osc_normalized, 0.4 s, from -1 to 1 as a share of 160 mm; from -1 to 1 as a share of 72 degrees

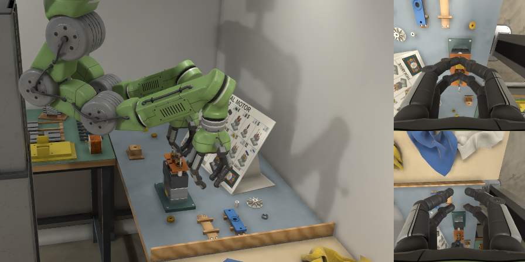R 391 -377 1075, 0 0 -100, -100 0 0, 20, tips 18 -18 147, 18 18 146, -18 18 147, -18 -18 147. L 403 -78 1008, 0 1 -100, -100 -1 0, 0, tips 18 6 146, 18 -6 146, -18 -7 146, -18 6 146. Base. Camera 18 -1387 1703, 28 86 -42, 96 -28 7

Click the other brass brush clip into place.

[0.000, 0.000, 0.000, 0.000, 0.000, 0.000, 0.68, 0.000, 0.000, 0.000, 0.000, 0.000, 0.000, 0.000, 0.000, 0.000, 0.000, 0.000, 0.000, -0.001, 0.000, -0.144, 0.000, 0.000, 0.000, 1.00, 0.000, 0.000, 0.000, 0.000, 0.000, 0.000, 0.000, 0.000, 0.000, 0.000, 0.000, 0.000, 0.000, 0.000, 0.000]
